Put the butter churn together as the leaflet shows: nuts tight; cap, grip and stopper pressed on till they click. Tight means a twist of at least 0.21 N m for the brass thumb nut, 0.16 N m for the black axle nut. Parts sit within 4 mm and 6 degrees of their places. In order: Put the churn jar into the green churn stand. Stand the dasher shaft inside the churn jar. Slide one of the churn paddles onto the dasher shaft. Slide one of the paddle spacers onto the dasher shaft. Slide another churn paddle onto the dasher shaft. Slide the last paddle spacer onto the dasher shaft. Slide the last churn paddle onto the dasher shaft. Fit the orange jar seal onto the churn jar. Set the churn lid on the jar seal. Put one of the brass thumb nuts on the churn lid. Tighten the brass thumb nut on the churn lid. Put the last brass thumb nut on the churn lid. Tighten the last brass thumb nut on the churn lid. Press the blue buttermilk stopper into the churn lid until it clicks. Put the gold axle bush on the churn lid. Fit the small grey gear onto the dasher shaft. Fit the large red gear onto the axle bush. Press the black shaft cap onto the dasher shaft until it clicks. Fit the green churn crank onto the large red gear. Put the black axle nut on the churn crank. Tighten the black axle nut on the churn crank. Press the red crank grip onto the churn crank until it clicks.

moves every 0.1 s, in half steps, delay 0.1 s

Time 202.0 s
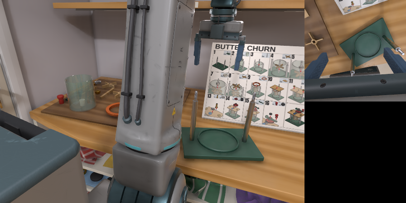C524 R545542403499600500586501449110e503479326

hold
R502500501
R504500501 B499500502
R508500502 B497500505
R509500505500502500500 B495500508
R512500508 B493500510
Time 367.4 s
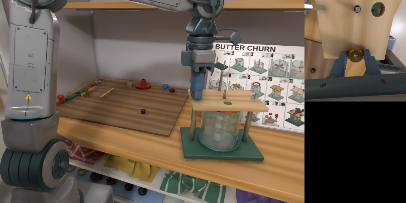C524 R528558383500600500527500404033e443490362

R500498500500396500482
R501500503500468500500e501500504
R499500502500546500500
R499500502500590500500
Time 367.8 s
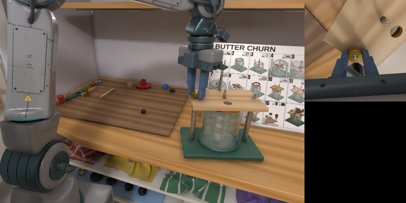C524 R528557383500600500545500411028e443490362

R497500501500600500500
R497500501500600500500
R497500501500592500500e492506525
R499500502501560498500
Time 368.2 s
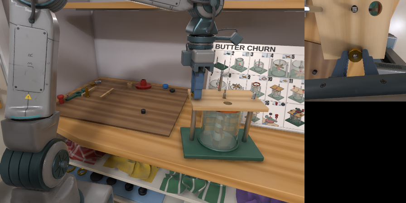C524 R528557383500600500487500401028e442490366

R499500502500526500500
hold
hold
R499500502501546498500
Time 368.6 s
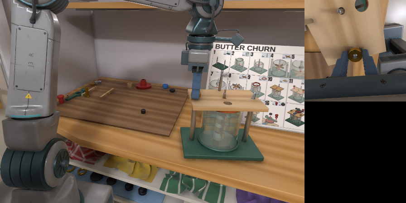C524 R528557383500600500476500403027e442491367

R499500502501592498500
R499500502500614500500e493516554
R502500501500608500500
R503500499500570500500
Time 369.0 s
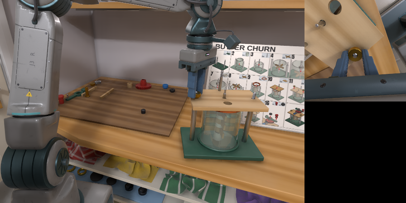C524 R528557383500600500415500447028e440493376

R500500500500530500500
hold
hold
R500500500500546500500
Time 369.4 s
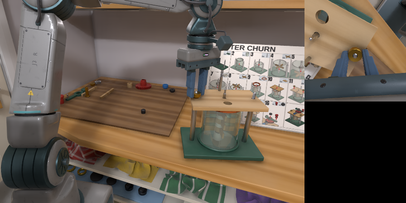C524 R528557383500600500411500454027e440494378

R498500499500592500500
R498500499500614500500
R499500497498608499500
R497500497500570500500
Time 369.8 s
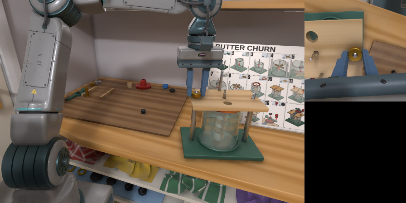C524 R528557383500600500402500519028e440500390

R496500499500530500500
hold
hold
R496500499499454502515e497486478
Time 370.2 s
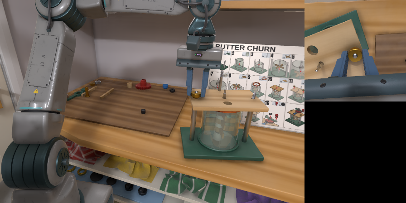C524 R528557383500600500405500530028e441501393

R496500499499406502506
R498500499500382500500
R501500498500382500500
R502500501500384500500
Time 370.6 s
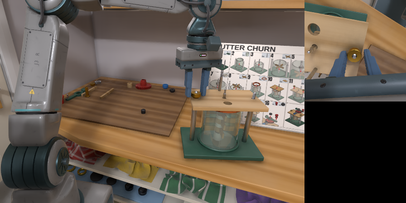C524 R528558383500600500408500460033e440494379

R502500501500384500500
R500500500499384502500
R500500500499384502500e509490459
R502500501500384500500
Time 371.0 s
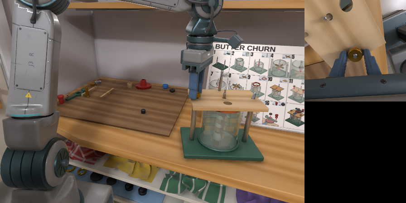C524 R528557383500600500468500405033e442491367

R500500500500382500500
R498498499500382500500
R500500500500384500500
R500500500500384500500
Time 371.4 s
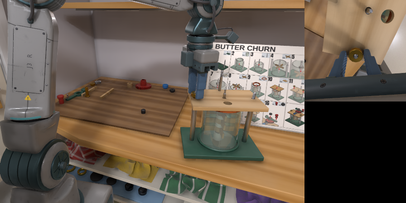C524 R528557383500600500557500418033e443489361

R500500500499398502482
R500500500500468500500
R502500501500546500500e498502512
R499500502500590500500
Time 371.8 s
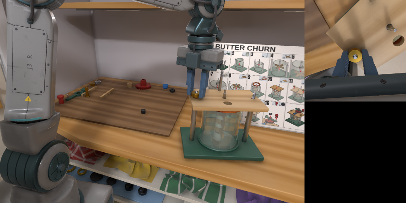C524 R528557383500600500570500429027e443489360

R499500502500600500500
R497500501500600500500
R497500501500594500500e494504519
R499500502500562500500
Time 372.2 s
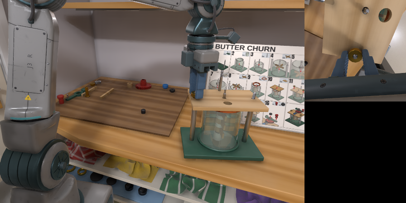C524 R528557383500600500509500400026e443490364

hold
hold
hold
R499500502500516500500
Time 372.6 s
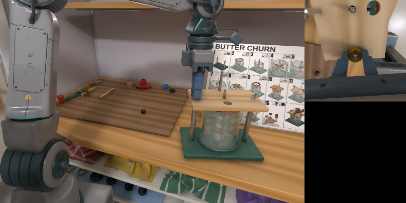C524 R528557383500600500498500400026e442490365

R499500502500532500500
R499500502500540500500
R499500502500542500500
R499500502500542500500
